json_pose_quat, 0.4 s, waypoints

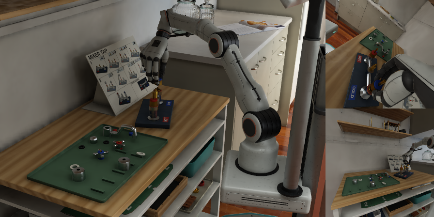R 542 -341 141, 0 1 -100, 29 96 1, 25, tips 21 41 177, 34 89 178, 9 86 178, -15 61 79, -31 60 72. Base. Camera 106 1601 857, 19 -90 -40, -98 -21 1
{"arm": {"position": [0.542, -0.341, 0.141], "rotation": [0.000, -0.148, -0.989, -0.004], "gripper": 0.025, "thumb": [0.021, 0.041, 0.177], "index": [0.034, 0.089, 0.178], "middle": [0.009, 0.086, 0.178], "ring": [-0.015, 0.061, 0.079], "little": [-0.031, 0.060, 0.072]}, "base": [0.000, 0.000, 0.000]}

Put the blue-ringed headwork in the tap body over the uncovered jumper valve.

{"arm": {"position": [0.542, -0.339, 0.141], "rotation": [0.002, -0.149, -0.989, -0.002], "gripper": 0.010, "thumb": [0.022, 0.055, 0.174], "index": [0.033, 0.082, 0.176], "middle": [0.009, 0.079, 0.176], "little": [-0.031, 0.059, 0.072]}}
